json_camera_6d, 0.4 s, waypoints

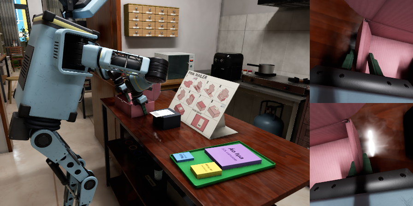R -64 55 1306, 29 83 48, 54 28 -80, 9. L -189 -24 1481, 37 84 39, 50 17 -85, 36. Base. Camera 481, 2 -95 -31
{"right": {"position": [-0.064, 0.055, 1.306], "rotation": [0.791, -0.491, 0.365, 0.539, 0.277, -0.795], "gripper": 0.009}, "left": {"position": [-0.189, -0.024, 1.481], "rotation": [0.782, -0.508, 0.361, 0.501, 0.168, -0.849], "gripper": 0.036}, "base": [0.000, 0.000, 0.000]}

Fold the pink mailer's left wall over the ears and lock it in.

{"right": {"position": [-0.064, 0.055, 1.307], "rotation": [0.787, -0.505, 0.354, 0.540, 0.289, -0.790], "gripper": 0.000}, "left": {"position": [-0.188, -0.003, 1.489], "rotation": [0.802, -0.444, 0.400, 0.545, 0.267, -0.795], "gripper": 0.033}, "base": [0.000, 0.000, 0.000]}
